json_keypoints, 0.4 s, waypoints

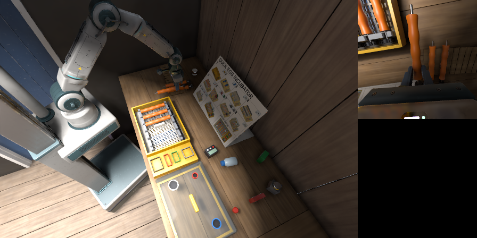R 563 -181 104, 4 -1 -100, 48 88 1, 22. Base. Camera 24 -708 881, 40 38 -83, 69 -73 0
{"arm": {"points": [558.4, -179.9, 224.4, 553.1, -200.1, 104.3, 573.4, -162.8, 104.6]}, "base": [0.0, 0.0, 0.000]}

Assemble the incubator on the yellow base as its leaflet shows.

{"arm": {"points": [424.5, -266.4, 252.5, 424.9, -284.9, 132.8, 439.6, -254.8, 132.9]}}
